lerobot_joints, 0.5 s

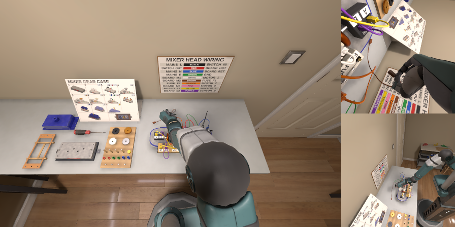R joints -96 46 108 -39 -68, 15 660 184, 49 69 -54, -81 59 2, 0, tips 18 41 107, 19 51 108, 7 45 62. Torso joints 738. Base. Head 82 58. Camera -50 241 855, 7 52 -85, 99 -14 0
{"j1.pos": -96.1, "j2.pos": 46.2, "j3.pos": 107.7, "j4.pos": -39.1, "j5.pos": -67.9, "grip.pos": 0, "thumb_x.pos": 18.0, "thumb_y.pos": 40.9, "thumb_z.pos": 107.1, "index_x.pos": 19.1, "index_y.pos": 51.3, "index_z.pos": 108.2, "middle_x.pos": 6.7, "middle_y.pos": 45.2, "middle_z.pos": 62.5, "t1.pos": 738.1, "forward.pos": 0.0, "left.pos": 0.0, "turn_left.pos": 0.0, "pan.pos": 82.0, "tilt.pos": 58.1}

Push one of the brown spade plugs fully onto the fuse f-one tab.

{"j1.pos": -98.4, "j2.pos": 49.1, "j3.pos": 116.5, "j4.pos": -56.2, "j5.pos": -87.7, "grip.pos": 0, "thumb_x.pos": 21.0, "thumb_y.pos": 60.0, "thumb_z.pos": 93.1, "index_x.pos": 23.1, "index_y.pos": 33.4, "index_z.pos": 94.2, "middle_x.pos": 6.7, "middle_y.pos": 46.2, "middle_z.pos": 60.5, "t1.pos": 738.1, "forward.pos": 0.0, "left.pos": 0.0, "turn_left.pos": 0.0, "pan.pos": 82.0, "tilt.pos": 58.1}
